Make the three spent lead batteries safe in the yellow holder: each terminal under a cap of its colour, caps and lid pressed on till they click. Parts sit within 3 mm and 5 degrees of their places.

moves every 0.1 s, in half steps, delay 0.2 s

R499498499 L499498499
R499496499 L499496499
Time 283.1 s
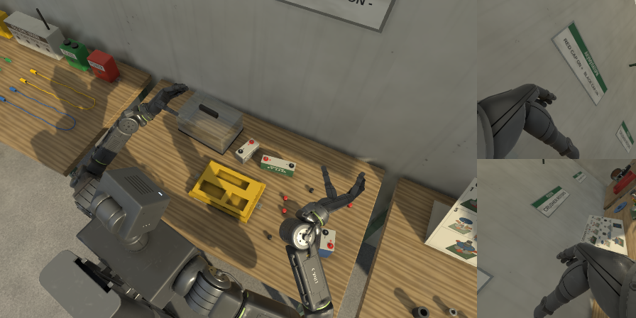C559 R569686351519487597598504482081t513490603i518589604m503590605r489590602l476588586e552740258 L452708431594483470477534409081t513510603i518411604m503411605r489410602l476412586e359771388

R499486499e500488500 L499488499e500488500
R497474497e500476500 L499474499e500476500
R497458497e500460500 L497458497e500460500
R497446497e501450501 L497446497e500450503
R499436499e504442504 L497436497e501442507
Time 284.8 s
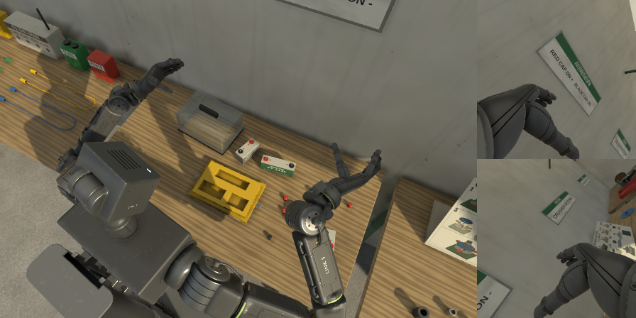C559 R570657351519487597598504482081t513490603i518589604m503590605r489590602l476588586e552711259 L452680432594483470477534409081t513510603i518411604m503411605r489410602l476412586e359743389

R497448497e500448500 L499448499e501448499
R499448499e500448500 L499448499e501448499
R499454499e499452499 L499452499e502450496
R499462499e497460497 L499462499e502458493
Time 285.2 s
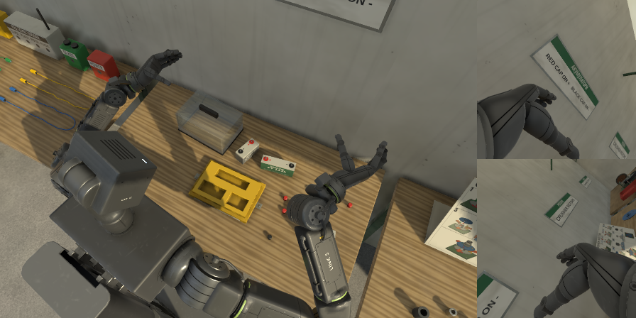C559 R570648351519487597598504482081t513490603i518589604m503590605r489590602l476588586e552703259 L452671431594483470477534409081t513510603i518411604m503411605r489410602l476412586e359735389

Re496474496
hold
hold
hold
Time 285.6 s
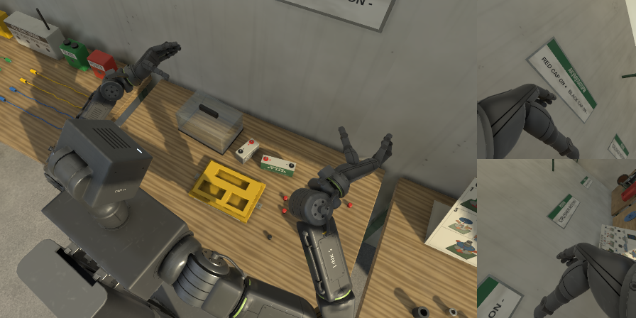C559 R570642351519487597598504482081t513490603i518589604m503590605r489590602l476588586e552696258 L452665431594483470477534409081t513510603i518411604m503411605r489410602l476412586e359728388

hold
B499495502
B496484507
R500498494 B493471513
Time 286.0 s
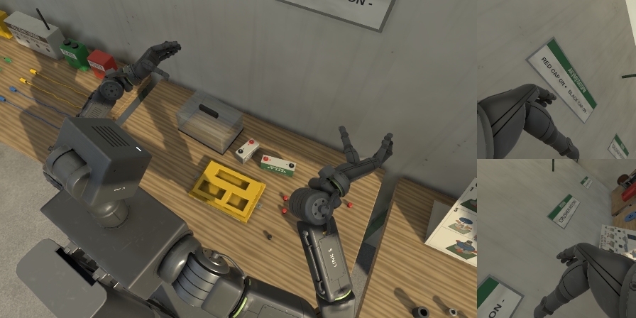C559 R570642351519487597598504482081t513490603i518589604m503590605r489590602l476588586e552695258 L452664432594483470477534409081t513510603i518411604m503411605r489410602l476412586e360727388

B490459518
B488450521
B486443524
B486441526
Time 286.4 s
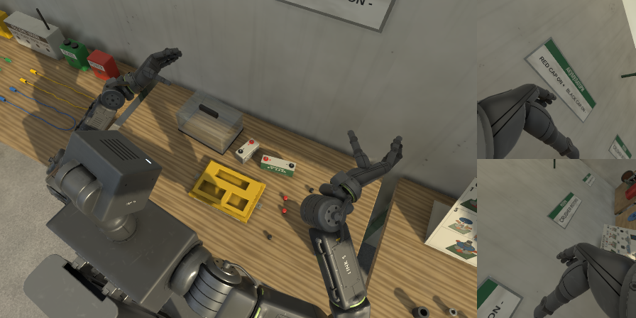C559 R576641347515487598599504486081t513490603i518589604m503590605r489590602l476588586e560695253 L455665422595483474481534408081t513510603i518411604m503411605r489410602l476412586e364727377

B486441526
B487445524
B489451521
B491461517
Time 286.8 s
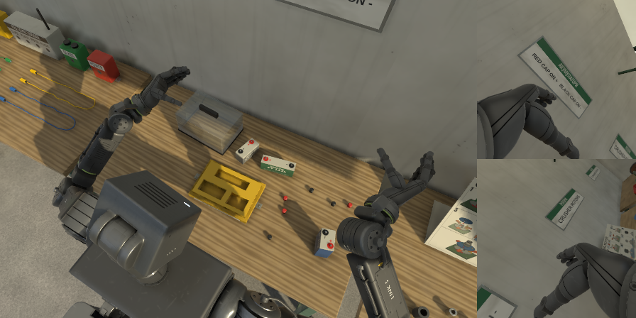C559 R589642337507487599600504493081t513490603i518589604m503590605r489590602l476588586e580695244 L464664404597483481488534407081t513510603i518411604m503411605r489410602l476412586e375727353

B494472512
B496486506
hold
hold
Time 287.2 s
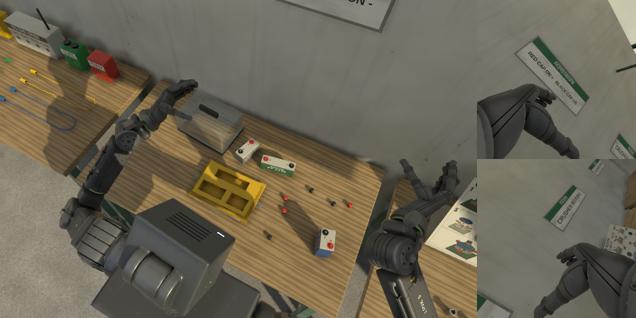C559 R599642332503487599600505498081t513490603i518589604m503590605r489590602l476588586e594695239 L470664393598483486492534406081t513510603i518411604m503411605r489410602l476412586e384727337

hold
hold
hold
hold
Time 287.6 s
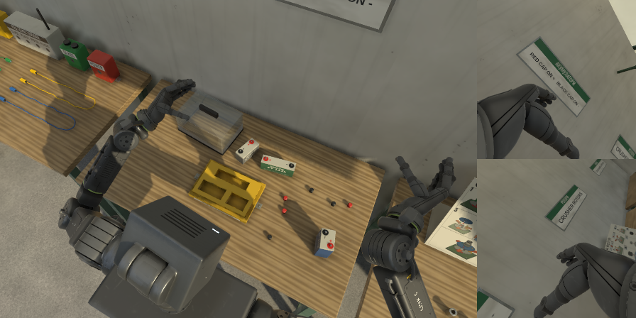C559 R596641334503487599600504498081t513490603i518589604m503590605r489590602l476588586e595695239 L468665394597482486492533406081t513510603i518411604m503411605r489410602l476412586e384727336

hold
hold
L496496500r500501500
L498472497498496504500t500494501i500506501m500506500r500506500l500504502
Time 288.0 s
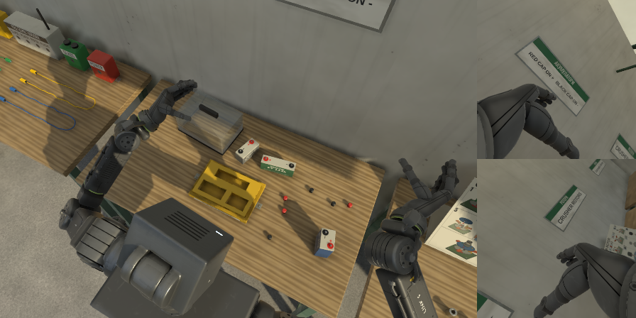C559 R598642333503487599600504498081t513490603i518589604m503590605r489590602l476588586e595695238 L469664393597483486492534406081t513510603i518411604m503411605r489410602l476412586e384727336

L500442496495492510500t500489501i500511501m500512500r500512500l500509504
L500406493491488515500t500492501i500506501e499444565
L500380496489482519500t500495500i500504500m500505500r500505500
L499364498485478521500t500496500i500502500r500502500l500501501
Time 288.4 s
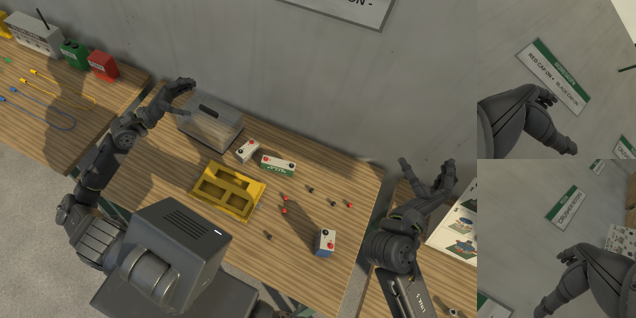C559 R597642333503487599600504498081t513490603i518589604m503590605r489590602l476588586e595695238 L469659394598486488493532405070t513502605i518420606m503419605r489419602l476419589e383724338

L502364503485476521500t500486501i500508501m500502500
L515406516484476520500t500499500i500499500m500501500
L530462528485476521500i500500499
L542530535485478521500i500498499
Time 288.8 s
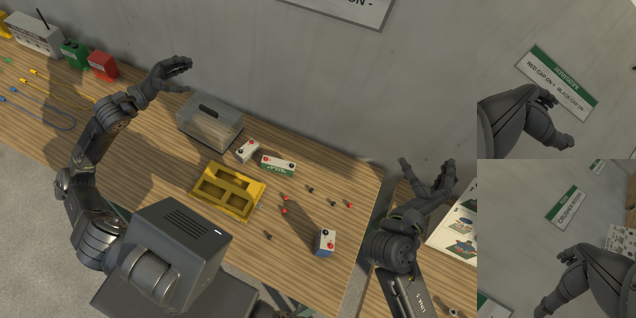C559 R597642333503487599600504498081t513490603i518589604m503590605r489590602l476588586e595695238 L470639394600498499500524403057t513493605i518425606m503423605r490422602l476420590e384709353

L545580537486478523500
L544610536485478521500
L542622532485478524500t500501500
L541626531485478524500
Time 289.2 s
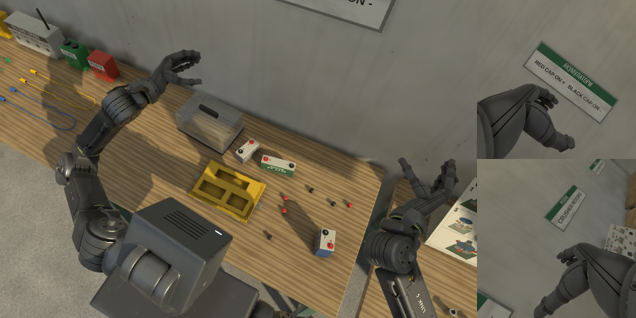C559 R597642333503487599600504498081t513490603i518589604m503590605r489590602l476588586e595695238 L477644401599510512510516402062t513498605i518423605m503423605r490422602l476421590e387700360

L541626531485480524500e531538499
L541626531485480524500e533538500
L541626531485478524500e539538501
L541626531485478524500
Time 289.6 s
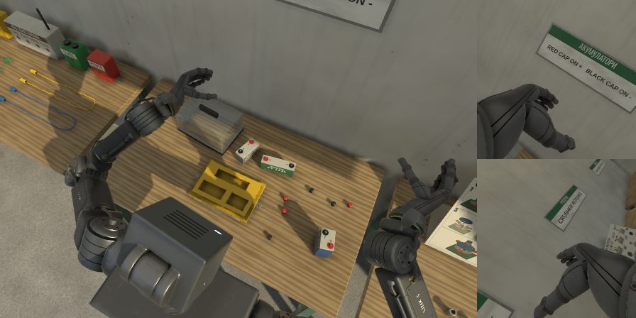C559 R597642333503487599600504498081t513490603i518589604m503590605r489590602l476588586e595695238 L483665407594525522520510403063t513499605i518423605m503423605r490422602l476421590e391707360

L542626532485478524500
L542626532485478524500
L542626532485478524500
L542626532485478524500e561536499
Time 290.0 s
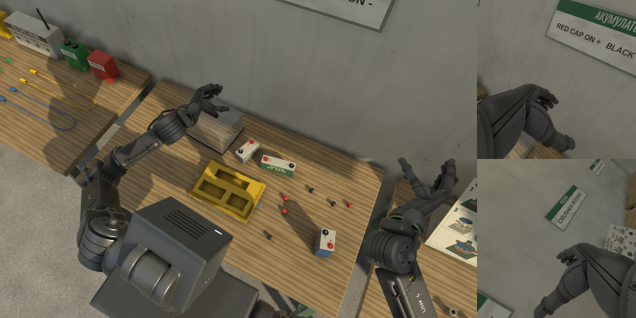C559 R597642333503487599600504498081t513490603i518589604m503590605r489590602l476588586e595695238 L490686413587539530531505405063t513499605i518423605m503423605r490422602l476421590e398713360

L542626532485480524500e561532499
L542626532485480524500e565530498
L539626532484478522500e569530496
L537628528485478524500e571528495
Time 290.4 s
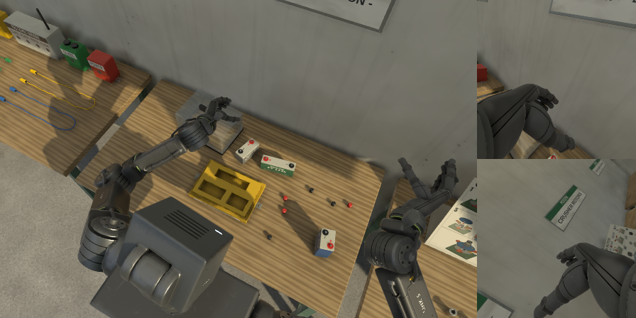C559 R598642333503487599600504498081t513490603i518589604m503590605r489590602l476588586e595695238 L497708419577553536541502409063t513499605i518423605m503423605r490422602l476421590e408720360

L533630526486478523500e571524492
L528632522486478523500e570522491
L526632519486478523500e571520488
L520634513485478524500e571518485
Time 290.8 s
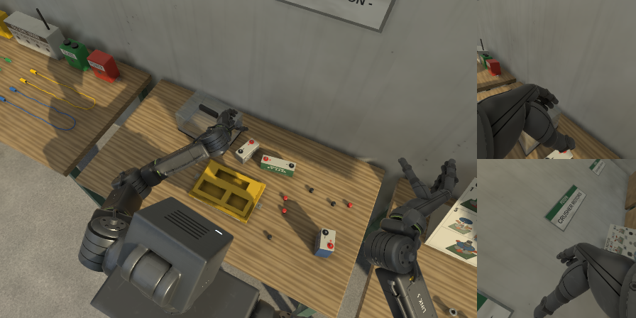C559 R598642333503487599600504498081t513490603i518589604m503590605r489590602l476588586e595695238 L503729424565565539552500415063t513499605i518423605m503423605r490422602l476421590e419725359

L515634509485480524500e571516485
L509628506485480521500e568514484
L504616502487482520500e564510485
L502594499489484516500e553506487
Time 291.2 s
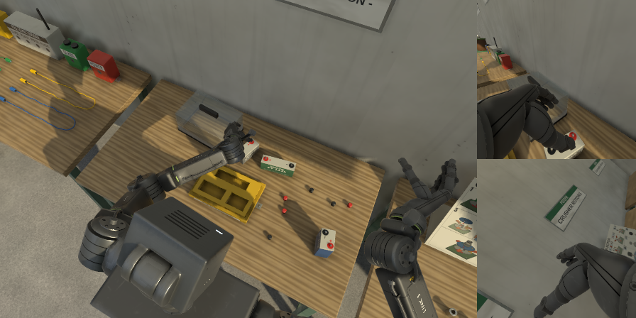C559 R598642333503487599600504498081t513490603i518589604m503590605r489590602l476588586e595695238 L507752427550577540562501421063t513499605i518423605m503423605r490422602l476421590e430728356

L499568498491488513500
L499540498
L497518499
hold
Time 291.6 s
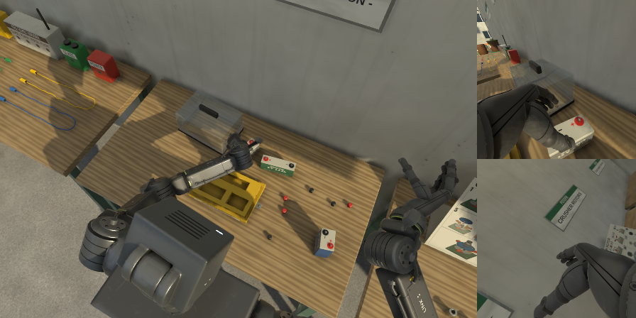C559 R598642333503487599600504498081t513490603i518589604m503590605r489590602l476588586e595695238 L507767427540583539568502427063t513499605i518423605m503423605r490422602l476421590e439729354

hold
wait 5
L496496498
hold
hold
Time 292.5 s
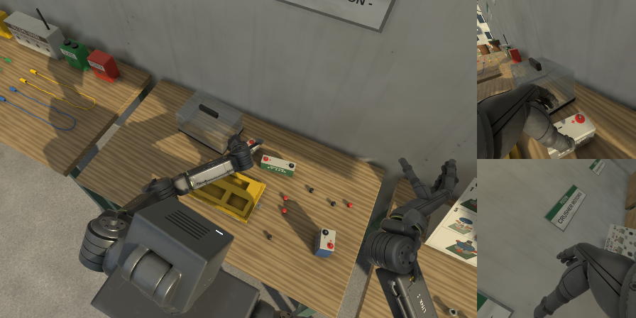C559 R598642333503487599600504498081t513490603i518589604m503590605r489590602l476588586e595695238 L507769427539584539569502427063t513499605i518423605m503423605r490422602l476421590e441729354

hold
L502516499
L507534500
L511546502
L510548505
